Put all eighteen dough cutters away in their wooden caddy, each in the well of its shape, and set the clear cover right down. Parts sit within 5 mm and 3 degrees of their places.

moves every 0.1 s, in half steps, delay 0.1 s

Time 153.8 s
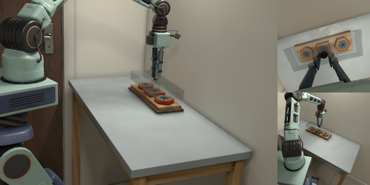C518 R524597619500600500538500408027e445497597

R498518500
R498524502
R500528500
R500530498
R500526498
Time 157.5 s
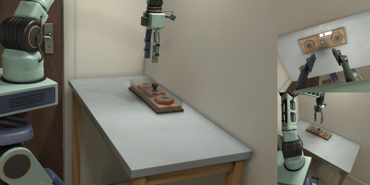C518 R517578616500600500538500407070e436486591

done
